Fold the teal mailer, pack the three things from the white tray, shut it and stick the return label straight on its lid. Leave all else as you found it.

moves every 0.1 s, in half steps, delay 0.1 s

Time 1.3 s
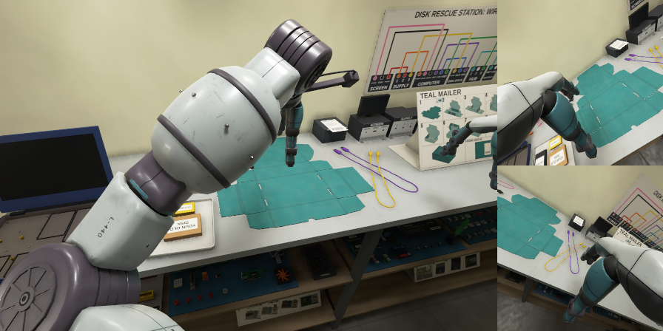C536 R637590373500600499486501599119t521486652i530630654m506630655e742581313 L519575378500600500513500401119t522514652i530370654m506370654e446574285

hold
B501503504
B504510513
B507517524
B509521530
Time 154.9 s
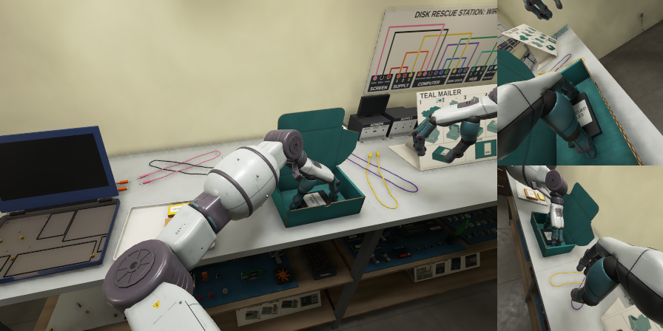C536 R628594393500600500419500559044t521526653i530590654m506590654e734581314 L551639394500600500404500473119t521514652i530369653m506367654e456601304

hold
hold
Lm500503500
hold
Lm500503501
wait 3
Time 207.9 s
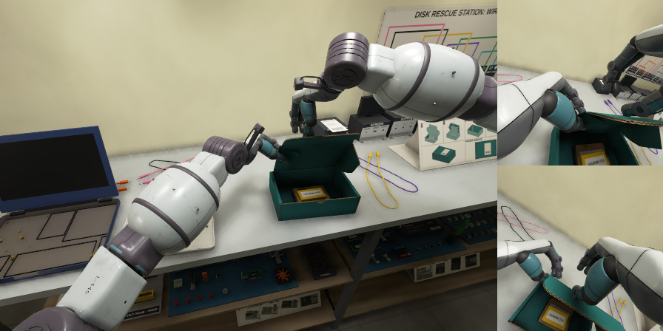C536 R536585408499600500478500598041t522532651i529593655m506593654e654557358 L524605410580557519522501403007t519466656i530442648m506435648e433600276

R498488499t499475502
R499466498t499474502
R497450495t500475501e493468494
R497442495t500480501
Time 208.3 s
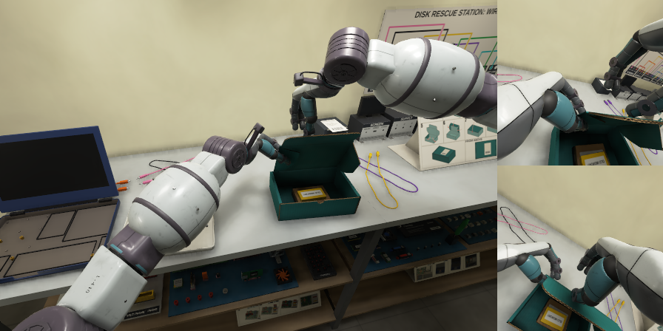C536 R536582408500600500478500598049t521523653i529593655m506593654e653556358 L524605411580557519522501402008t519467656i530442648m506435648e433600276

R500440500
R503438503t500494500
R510438509t501503500
R535450524t501514499e519472491 Lt501482496i500501499m501510496
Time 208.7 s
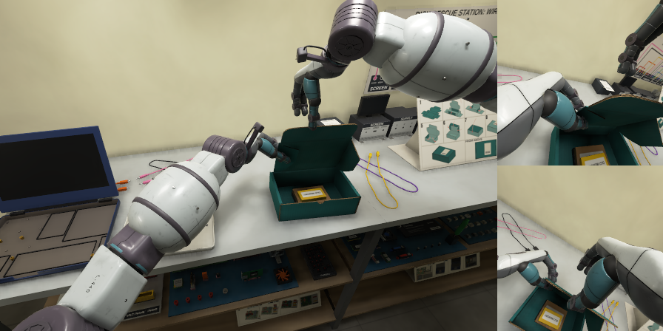C536 R536569408500600500478500598068t521505654i529593655m506593654e651549356 L524604411580557519522501403005t521464656i530442648m506435648e434600276

R562466538t501516499 Lt500483497i499502498m502510497
R575484543t500512499 Lt500484498i499503498
R566496539 Lt500485498i499505498m501511497
R539502525 Li500506498m499512495
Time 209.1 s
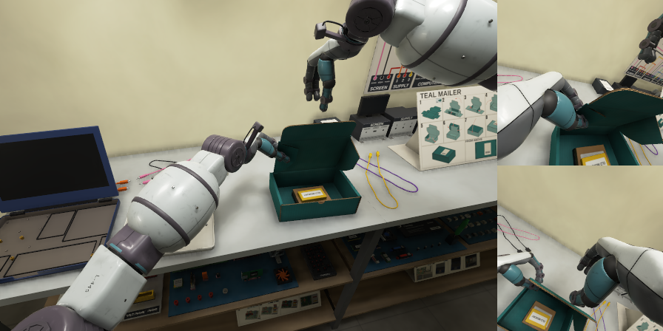C536 R547561414500600500478500598052t522520653i529593655m506593654e657546355 L523604411580557519522501403004t521463656i529442648m508436649e434599276

Li501507497m499513492
Rt500501500
hold
L500514500498500501500i499497501m504510493
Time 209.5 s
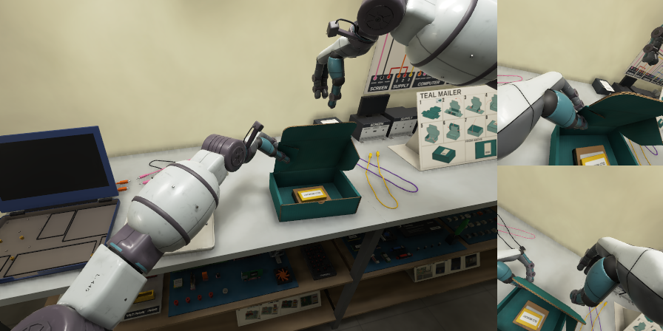C536 R552561417500600500478500598050t522522653i529593655m506593654e661547355 L524604411580557519522501403004t518465657i530445647m503436650e434599276

L502514499498510501500i499495501m504513491
L502512499498518501500i499494502m503514491
L503510505498514499500t500486498i499496501m501514491
L502508509i499500500m500514490
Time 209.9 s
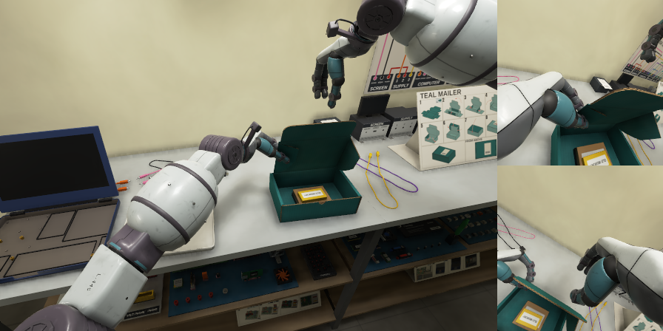C536 R552561417500600501478499598050t522523653i529593655m506593654e661547355 L523605411581557514516501401004t521463657i529440648m507436649e434600277

L501512511i500503499
L501514513
L500514515
L501518513i501504499m499505499
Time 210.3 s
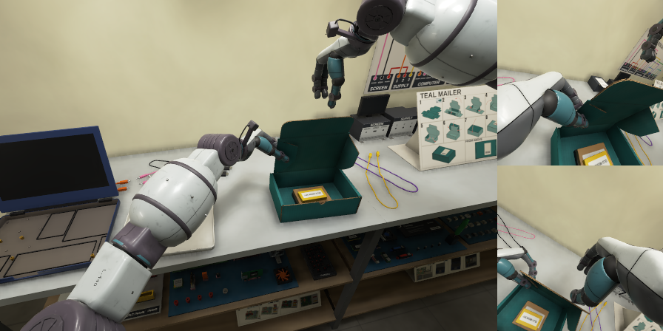C536 R552561416500600501478499598050t522523653i529593655m506593654e661547355 L523605413581557512513501401003t521462657i529440648m508438647e436601279

L499520510i501506498m499506498
L500520508i500507498m499508498
Li499508497m500510496
Li499509496m501511494
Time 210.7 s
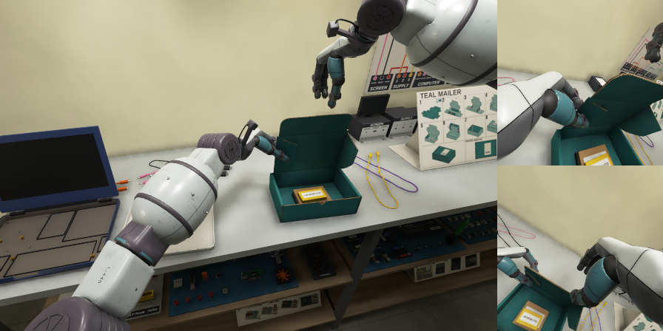C536 R552561416500600501478499598050t522523653i529593655m506593654e661547355 L523605414581557512513501401002t522463657i531442648m507440647e437602280

Li499508495m501511492
hold
R500504500t500501500i501497500m500499500
R503510488500504500500t500504500i501494500m500495500
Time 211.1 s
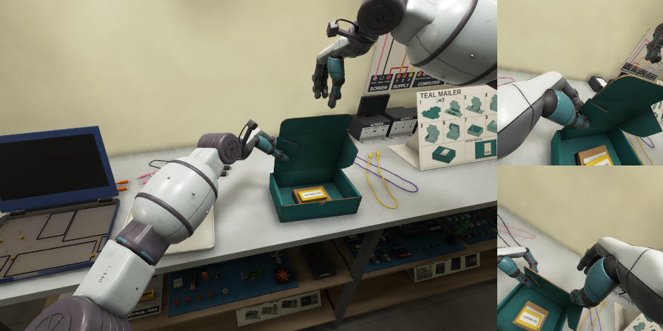C536 R552561416500600501478499598050t522523653i529593655m506593654e661547355 L523606415581557512513501401002t522466658i530445647m506441647e437602280

R507522475500510500500i500494500
R508542471498512499500t500504500i500494500m500495500e519512499
R506560479498510499500t500504500i500494500m500495500e518520501
R501574496i500494500m500495500e514530504 Le498494499
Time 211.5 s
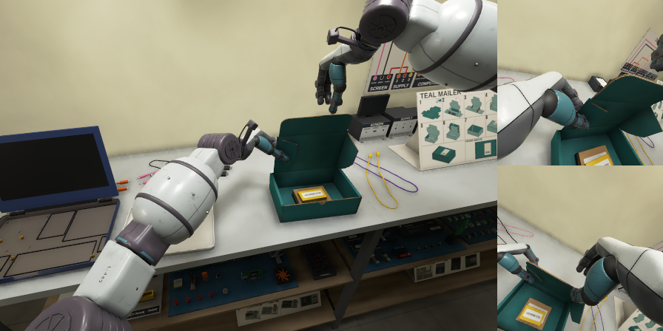C536 R553565412500600501483499599041t522526653i530587655m506588654e664549355 L523606415581557512513501401002t522466658i529445647m506441647e437602280

R499580510t500504500i500493499m500495500e509536506
R497582518t500504500i500493499m500495500
R497576518t499504500i500494500m500495500
R498562516t499504500m500495500
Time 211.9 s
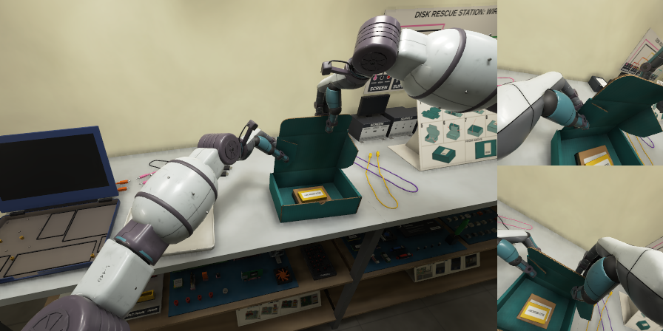C536 R553581412500600500485500599029t522531653i530578654m506582654e666556356 L523606415581557512514501401002t521466658i529445647m506442647e436601280

R499548512500502500500t500505500i500496500m500495500
R498528508t500505500i500494500m500495500
Rt500505500m500495500
Rt500505500i500495500m500495500
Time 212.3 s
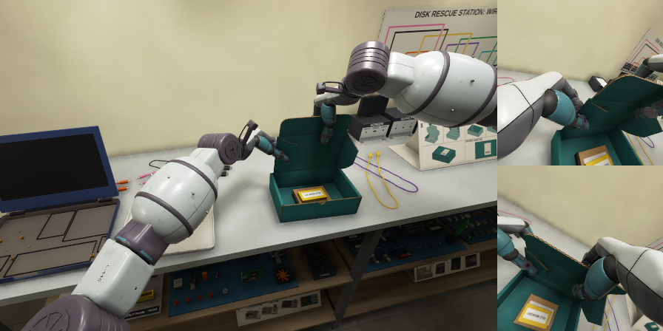C536 R553590414500600500486500599018t521536653i530573655m506575654e666561356 L523606415581557512514501401002t521466658i529445647m506442647e436601280

Rt500505500i500494500m500495500
R499504502t500505500i500495500m500495500
Rt500505500m500495500
Rt500505500i500499499m500495500
